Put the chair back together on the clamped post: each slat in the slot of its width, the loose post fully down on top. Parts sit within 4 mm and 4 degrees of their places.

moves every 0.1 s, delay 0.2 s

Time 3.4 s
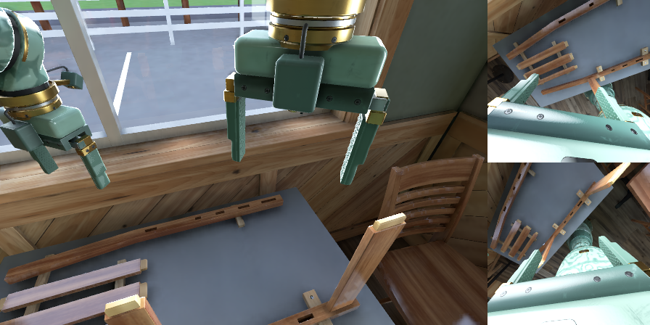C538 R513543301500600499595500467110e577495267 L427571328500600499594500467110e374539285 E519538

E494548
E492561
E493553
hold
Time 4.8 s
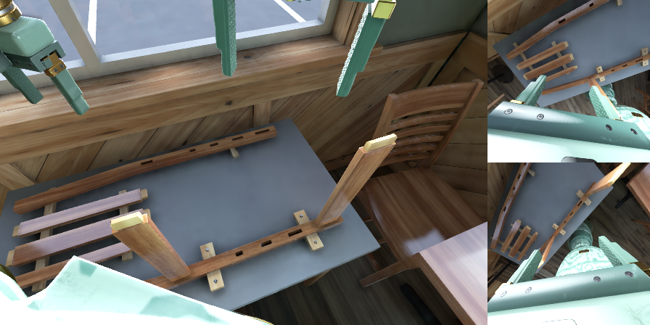C553 R511538305500600499595500470110e576490273 L424566328500600500595500470075e372534284 E517553

R541512498502508509500 L513547514515491495500
R547513497502508510500 L513551521519489492500
R549514496502508510500 L511547530523489489500
R549514496502507509500 L508540537525490486500
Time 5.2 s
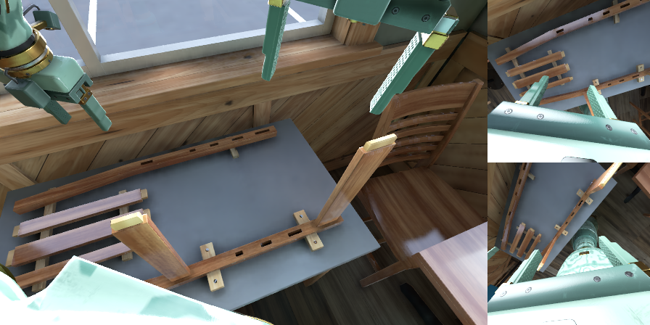C553 R524542304489599502592511463110e594496269 L428581332504599514598499480075e370536279 E517553

R549513496502506507500 L506529544527493484500
R550513496502505506500 L506518547528497483500
R551513496502505504500 L508506547527502482500
R551514497502504503500 L511497545526506483500
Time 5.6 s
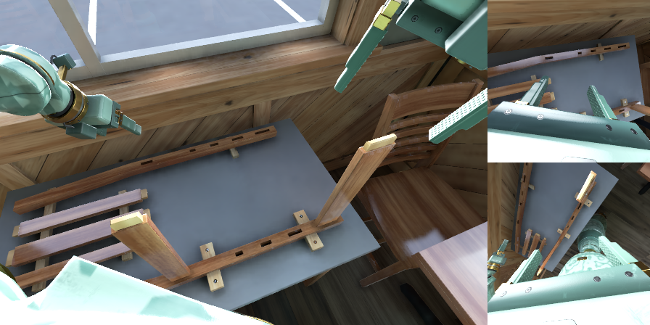C553 R545548303476597507585525454110e616507257 L432599347517586548599485492075e368538275 E517553

R548513497501504501500 L516491537522511485500
R546512498500504500500 L520488528519515488500
R538509499500504499500 L519491517514515492500
R527507499500503498500 L515496505507513496500
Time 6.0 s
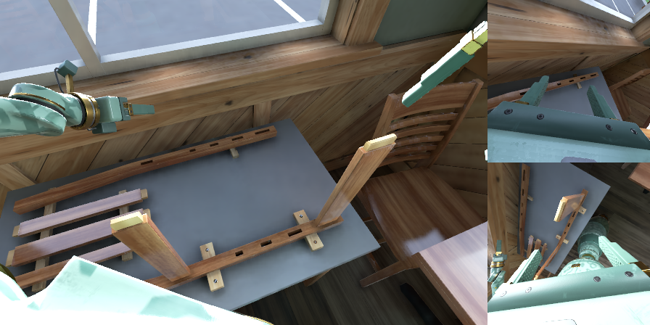C553 R566554301471595512581531450110e628516241 L437599365540558571591467476075e369540278 E517553

R519505500500502498500 L512498500503511499500
R517504500500502499500 L511498499503510499500
R518504500500502499500 L513499499503510499500e503499509
R519505500500502499500 L513498499503510500500e504496511
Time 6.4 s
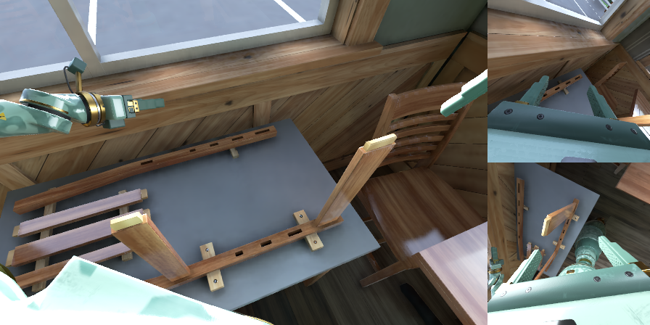C553 R579557301473595513579530446110e631519234 L444597369557545568582465454075e371541281 E517553

R519505500499502499500 L512501495501512502500
R519506500499502499500 L513507488498514504500
R519505500500503499500 L513510485497514505500
R519505500500503499500 L512513483497514506500e505493510
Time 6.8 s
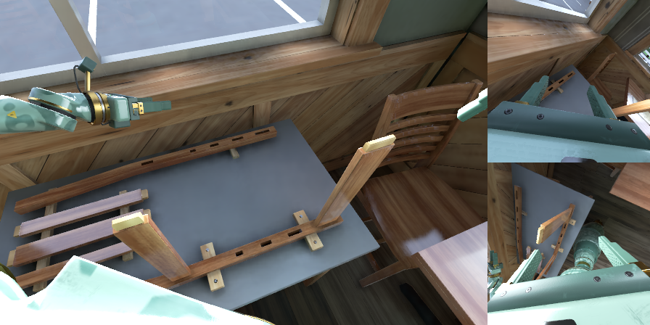C553 R586560301474596514577529444110e633521230 L450598368567543560574467441075e373540285 E517553

R515503500500502499500 L510518477494516508500e505497508
R512503500 L507524472492517511500e505497508
R509502500500501499500 L503529467490517514500e506496509
L497537461487517517500e507497511
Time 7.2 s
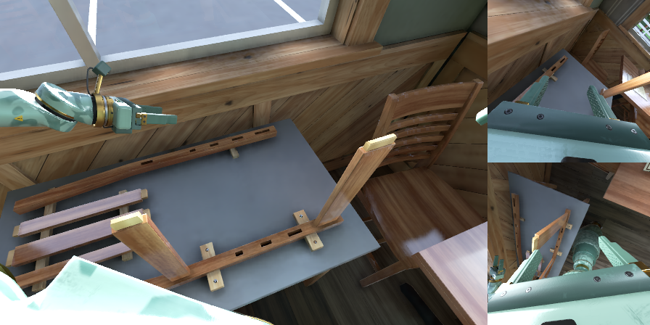C553 R594561301476596514576528441110e633523227 L455602360575552542562469428075e375536289 E517553

L489542457484517520500e508497512
L479545457483516523500e509499513
L472543460483515524500e511501515
L466542462484514525500e511504515
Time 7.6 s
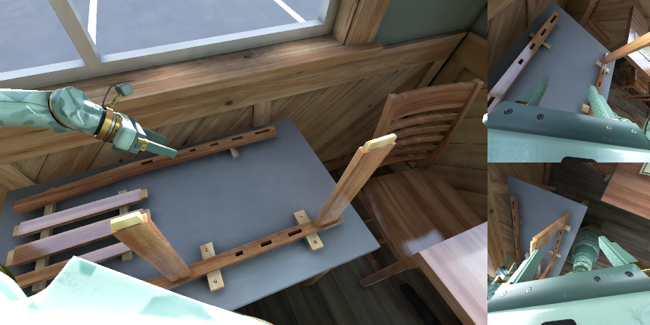C553 R596562301477596514575527440110e634523227 L453617344566574512550468420075e377535293 E517553

L462539465484513527500e513506517
L458535469486511528500e513508516
L456531474488511529500e515510517
L455526479490511529500e516512517
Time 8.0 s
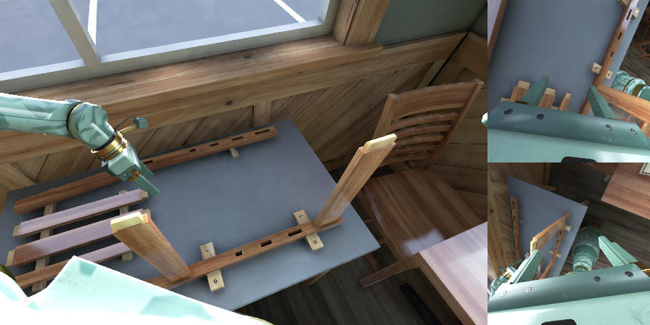C553 R596562301477596514575527440110e634523227 L440635328535592482546466418075e382537299 E517553

L457522483492511530500e516515516
L460518487496511530500e517517515
L465514491500511529500e517517514
L470512494503511527500e516517512
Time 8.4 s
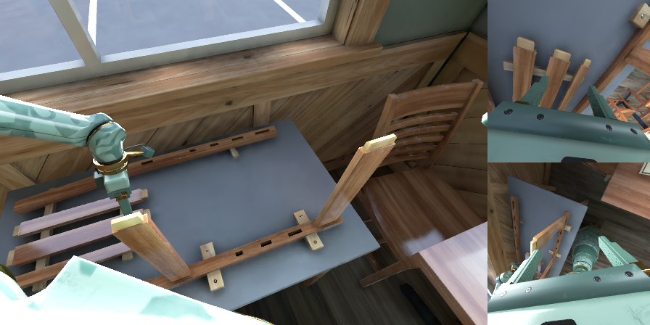C553 R596562302477596514575527440110e634523227 L421646319491594466546473415075e388542306 E517553

L475514495504511523500e515521509
L479515496504509517500e511520505
L483516496504506511500e505517500
L486515496e500516496
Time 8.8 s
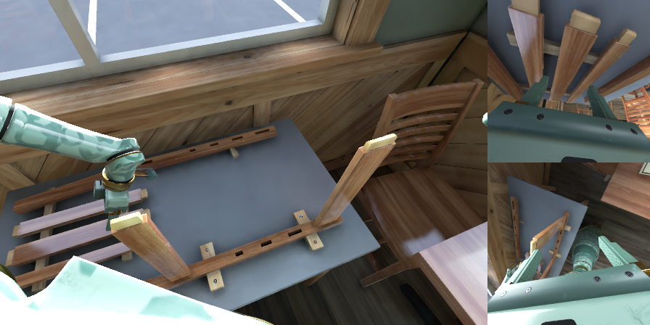C553 R596562301477596514575527440110e634523227 L407652316452583473539493408075e394549310 E517553

L491511497501501502500e497512494
L495505498
hold
hold
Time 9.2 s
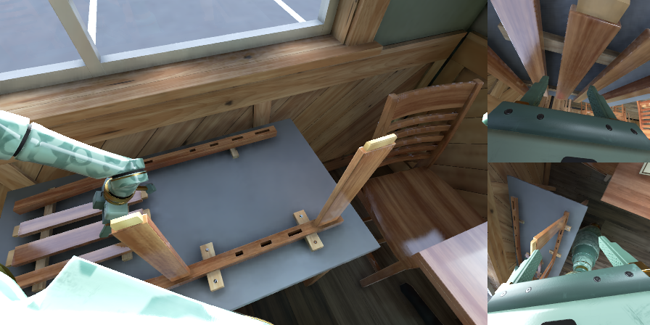C553 R596562302477596514575527440110e634523227 L402658315442579479534500406075e395556309 E517553

hold
hold
L497505498e497505496
L492510495e495510492
L487516493
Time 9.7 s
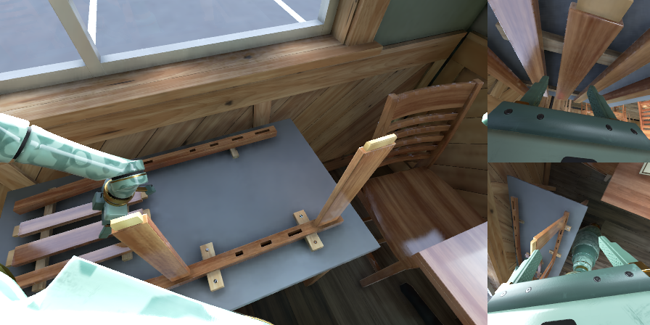C553 R596562302477596514575527440110e634523227 L401659315442579479534500406075e395556309 E517553

L484519492
L486519493
L488515495500501500500
L492511496
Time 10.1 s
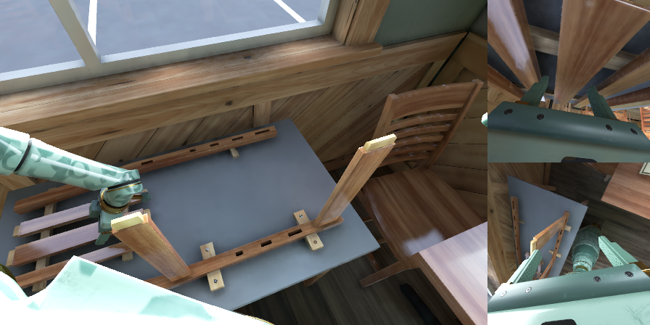C553 R596562302477596514575527440110e634523227 L396666312442579479534500406075e394561306 E517553

L494507498
hold
hold
hold
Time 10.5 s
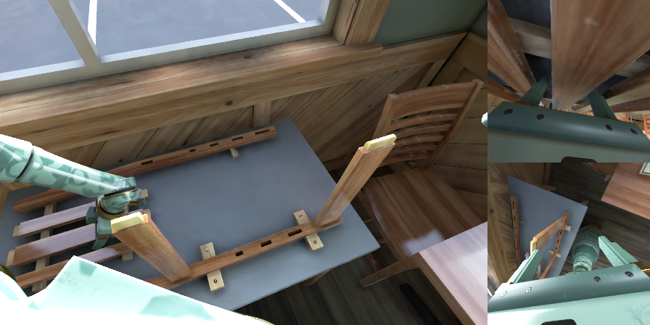C553 R596562302477596514575527440110e634523227 L392671311442579479534500406075e394564305 E517553

hold
L500500499500500500460
L500500499500500500460
L500499499500500500460
L500499500500500500490
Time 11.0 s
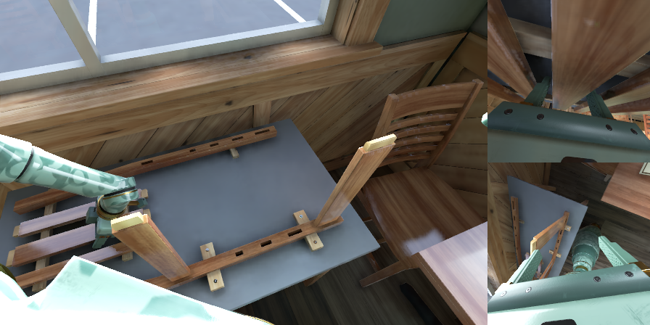C553 R596562302477596514575527440110e634523227 L393671311442579479534500406054e394564305 E517553

L500499500500500500490
L500499500500500500490
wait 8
L500493499
L500485499e489493494
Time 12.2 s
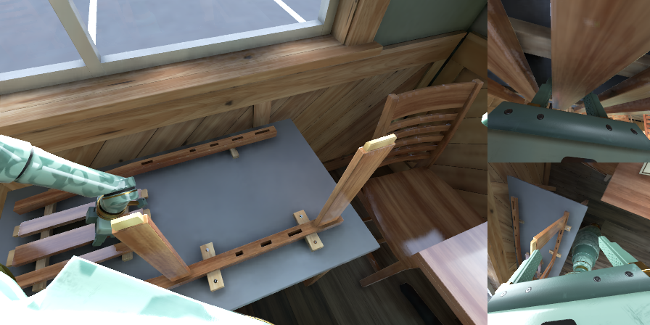C553 R596562302477596514575527440110e634523227 L393671311442579479534500406054e394564305 E517553

L502475500500501499500
L504468501499502497500
L509462502497504494500
L514461503495507492500
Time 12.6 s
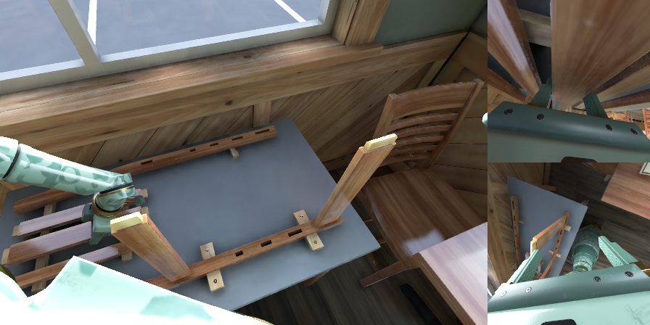C553 R596562301477596514575527440110e634523227 L393664311443579480533500406054e389560303 E517553

L520462506495509490500
L525465509494510488500
L530466511493511487500
L534467511493511487500
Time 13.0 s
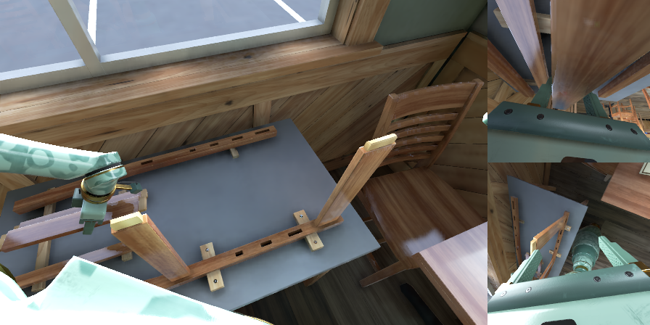C553 R596562301477596514575527440110e634523227 L399649313451585481523491403054e382550298 E517553

L537468513493511486500
L539469514493511486500
L542470514493511487500
L544470514494511487500e513489517
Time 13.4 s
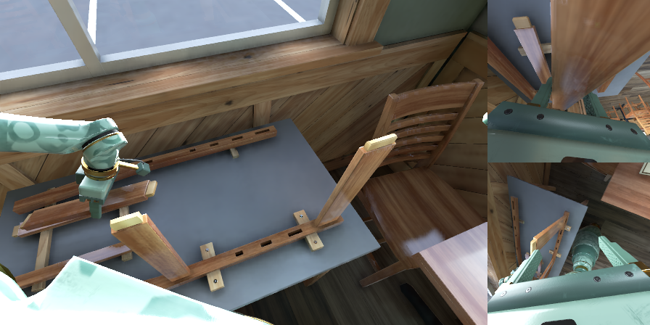C553 R596562301477596514575527440110e634523227 L412635318465591479504479402054e380545297 E517553

L546471515494510487500
L547472515493510486500
L548474514493511486500
L548475513494511486500
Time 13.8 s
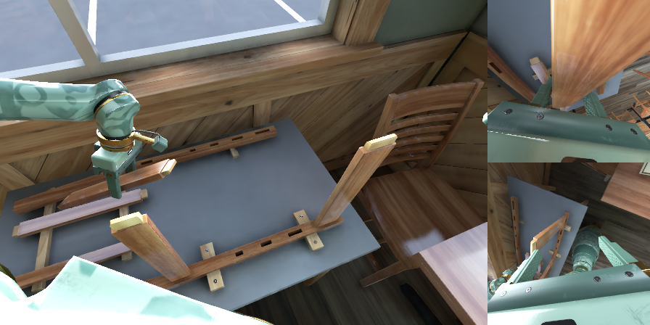C553 R596562301477596514575527440110e634523227 L431622324480595474484471406054e385541303 E517553

L549476512494511487500
L550477511493511487500
L550479511493510486500
L550481510494510486500
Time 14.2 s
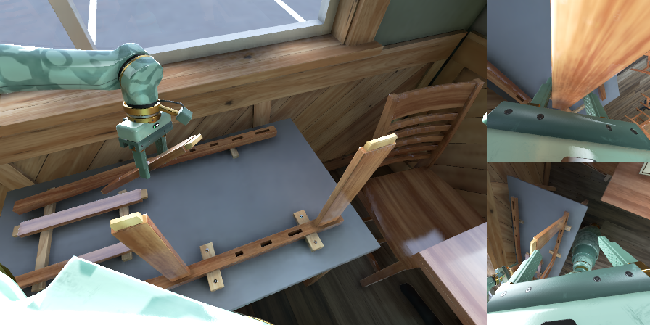C553 R596562301477596514575527440110e634523227 L451612329495594466462467414054e395539312 E517553

L551482508494511486500
L551484506494511486500
L551486505494510486500
L551489504494510487500
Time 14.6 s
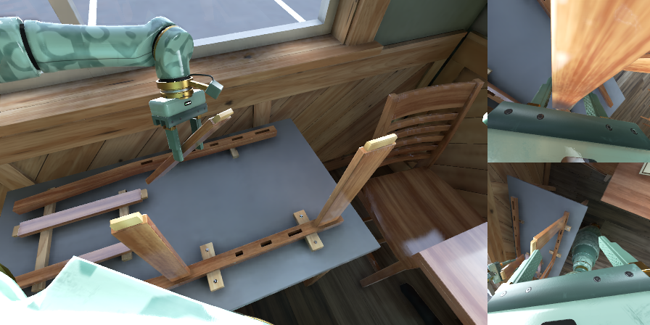C553 R596562301477596514575527440110e634523227 L473604333508590456442468425054e408539320 E517553

L550492502494510487500
L550494499494510486500
L549497496494510486500
L548501493494511486500
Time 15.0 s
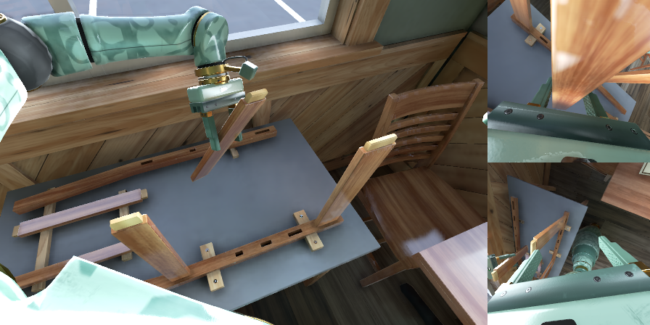C553 R596562301477596514575527440110e634523227 L495599335517582446426475438054e425542326 E517553

L547505490494511486500
L546509486494510487500
L542513480495509488500
L538515475496508489500
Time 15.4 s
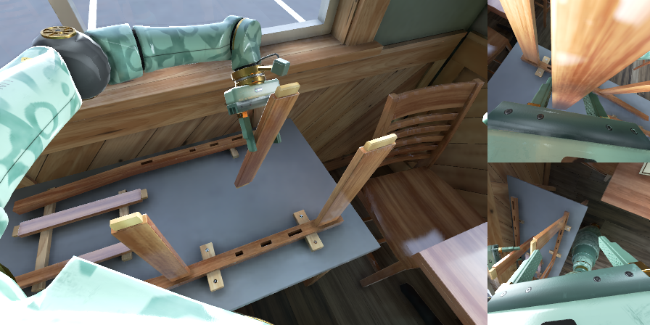C553 R596562301477596514575527440110e634523227 L515598332524572435413487453054e443547327 E517553

L530515473497506492500
L523514473498504495500
L514511478
L507506485
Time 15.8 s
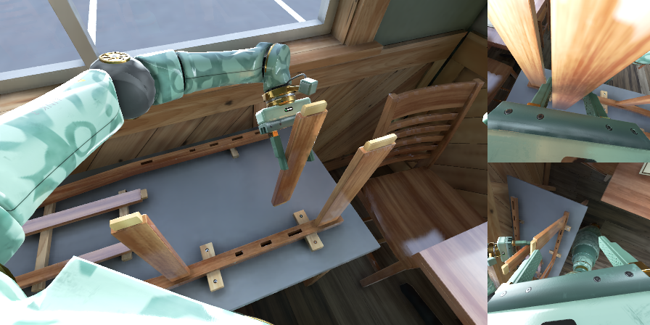C553 R596562301477596514575527440110e634523227 L531604322527563427407499465054e456555325 E517553

L502502492500500500500
hold
hold
hold
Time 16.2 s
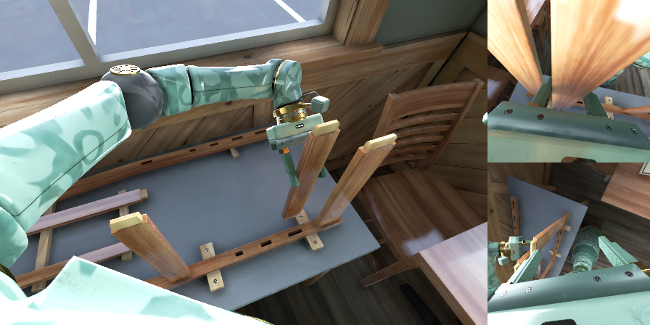C553 R596562301477596514575527440110e634523227 L535607316527562426406500466054e458558324 E517553

hold
hold
L499500500
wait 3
L502500494499500499500
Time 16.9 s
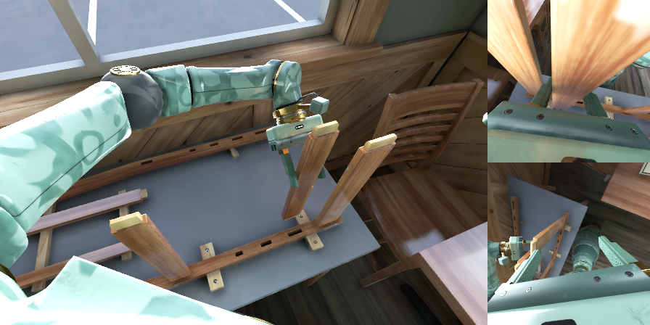C553 R596562301477596514575527440110e634523227 L535607316527562426406500466054e458558324 E517553

L504501488498501499500
L505502483
L506502482
L505503485
